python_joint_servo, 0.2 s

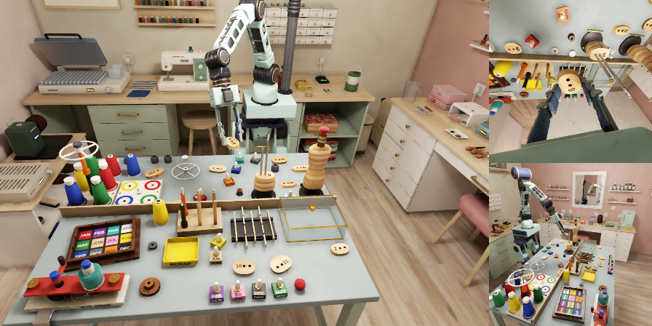R joints 38 25 10 91 22 48 -62, 595 -213 1139, 44 16 -89, -34 94 0, 49. Torso joints 419. Base. Camera 1541 -270 1683, -82 9 -57, 9 100 3
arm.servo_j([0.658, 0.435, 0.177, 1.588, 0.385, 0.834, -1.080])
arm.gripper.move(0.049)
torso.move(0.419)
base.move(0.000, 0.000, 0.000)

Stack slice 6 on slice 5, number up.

arm.servo_j([0.687, 0.450, 0.224, 1.526, 0.393, 0.942, -1.200])
arm.gripper.move(0.043)
